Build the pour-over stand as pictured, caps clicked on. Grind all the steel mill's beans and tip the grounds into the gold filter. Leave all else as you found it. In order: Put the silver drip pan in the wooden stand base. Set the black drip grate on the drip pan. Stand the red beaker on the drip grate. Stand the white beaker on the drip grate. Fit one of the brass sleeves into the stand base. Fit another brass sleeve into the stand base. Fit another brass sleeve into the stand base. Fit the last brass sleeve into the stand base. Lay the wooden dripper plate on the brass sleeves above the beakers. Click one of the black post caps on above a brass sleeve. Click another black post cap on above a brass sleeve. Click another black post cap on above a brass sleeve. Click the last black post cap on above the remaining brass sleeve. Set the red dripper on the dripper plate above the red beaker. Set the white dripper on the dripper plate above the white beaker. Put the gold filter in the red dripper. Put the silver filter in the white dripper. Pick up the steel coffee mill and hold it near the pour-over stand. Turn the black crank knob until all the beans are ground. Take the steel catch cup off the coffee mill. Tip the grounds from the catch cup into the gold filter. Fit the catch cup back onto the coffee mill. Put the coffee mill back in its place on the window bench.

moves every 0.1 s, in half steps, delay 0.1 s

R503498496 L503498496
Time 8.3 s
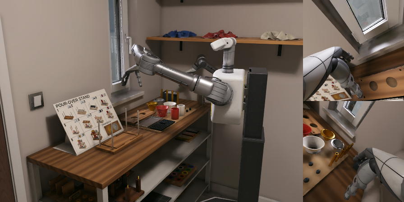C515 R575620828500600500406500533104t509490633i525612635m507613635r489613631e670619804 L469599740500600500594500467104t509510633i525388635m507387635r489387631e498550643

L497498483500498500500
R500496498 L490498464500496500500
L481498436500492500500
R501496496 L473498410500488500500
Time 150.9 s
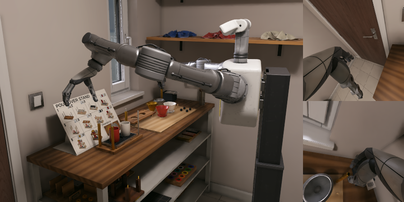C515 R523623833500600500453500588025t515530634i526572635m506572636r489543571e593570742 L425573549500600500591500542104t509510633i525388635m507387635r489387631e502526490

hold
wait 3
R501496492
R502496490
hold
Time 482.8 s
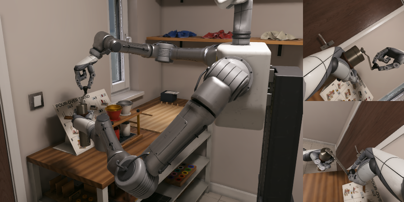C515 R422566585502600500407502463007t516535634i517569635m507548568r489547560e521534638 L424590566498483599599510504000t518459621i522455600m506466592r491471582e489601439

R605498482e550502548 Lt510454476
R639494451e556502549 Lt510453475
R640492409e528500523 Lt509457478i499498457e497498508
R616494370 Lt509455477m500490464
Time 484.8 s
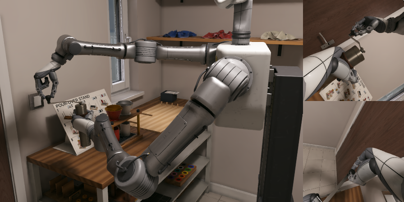C515 R390567559503600500407503463007t516535634i516568635m507548568r489547560e498528599 L424590566498482598600508503000t518459621i522455600m506466592r491471581e488601440

R609496639 Lt510454476m500490464
R644494605 Lt510453475
R665492564 Lt509457478
R675492519e605504620 Lt509455477m500490465
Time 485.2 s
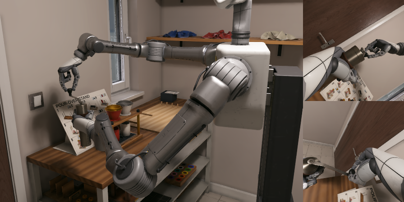C515 R409567582501600500407501463007t516535634i516569635m507548568r489547560e512531628 L424591567498484599600508503000t518459621i522455600m506466592r491471581e488600439

R674494472t502516495i503482494 Lt510454476
R661494427 Lt510453475m500490464
R636494388 Lt509457478m500490465
R601496355t502517494 Lt509455477
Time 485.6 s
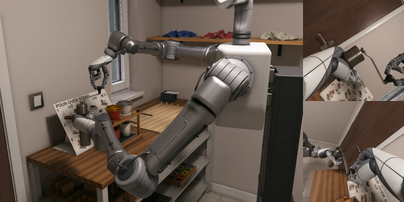C515 R447564576500600500407500464007t516535634i516569635m507548568r489547560e531531647 L424590566498483599599511504000t518459621i522455599m506466592r491471582e489602440

R559498336 Lt510454476m500490464
R513498324 Lt510453475m499490465
R469498328e392492373 Lt509457478
R426500343e401490361 Lt509455477m499490464
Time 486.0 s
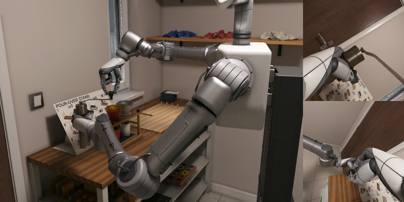C515 R455564543502600500407502463008t516534634i517567635m507548568r489547560e512531628 L424590566498482598599510504000t518458621i522455599m506466592r491471582e489602440

R390502373t502517495i502487496e418496364 Lt510454476m500490465
R361504411t502515496i502490497e439496373 Lt510453475
R343506456t502517495i502488496 Lt509457478m500490464
R333506503t502518494i502486495 Lt509455477m500490465
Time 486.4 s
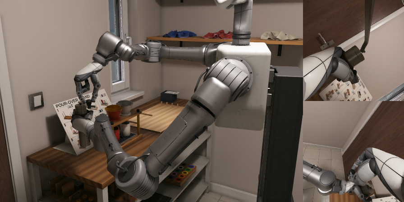C515 R430565518504600501407504463008t516534634i517568635m507548568r489547560e498528600 L424590566498482598600509503000t518459621i522455599m506466592r491471582e489602440

R341506547t502519494i502484495 Lt510454476
R363506587t502519494e487492435 Lt510453475m499490464
R388506618t502519494i502485495e493488450 Lt509457478m499490465e492494501
R421504649e496496479 Lt509455477
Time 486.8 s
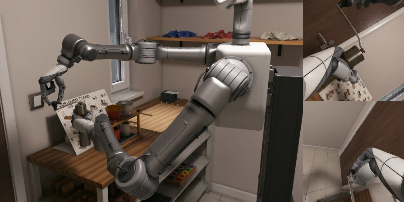C515 R398567528505600500407504463008t516534634i517568635m507548568r489547560e495526584 L424590566498482598600508503000t518459621i522455600m506466592r491471582e489602440

R456504669 Lt510454476m500490464e490494500
R501500679 Lt510453475m500490465
R544500674 Lt509457478
R586498655 Lt509455477m499490464
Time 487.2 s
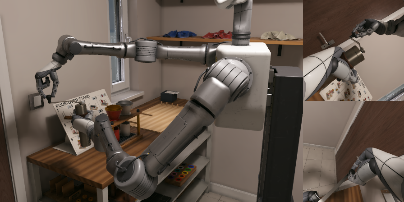C515 R391567561503600500407502463007t516535634i516568635m507548568r489547560e499528602 L424590566498482598600508503000t518459621i522455600m506466592r491471581e488601440

R619496629 Lt510454476m499490465
R651492590 Lt510453475
R671492553 Lt509457478m500490464
R676492503t502516494i503482494e601504609 Lt509455477m500490465
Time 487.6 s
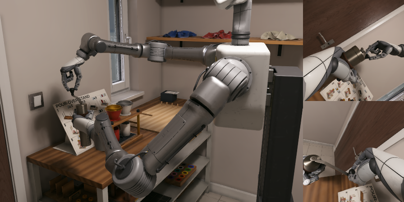C515 R416566585501600500407501463007t516536634i516570635m507548568r489547560e520533637 L424590567498484599600509503000t518459621i522455600m506466592r491471581e488600439

R672494459t502516495 Lt510454476
R652494411t502516495 Lt510453475m500490464
R627494376t502516495 Lt509457478m500490465
R588496345t502516494 Lt509455477
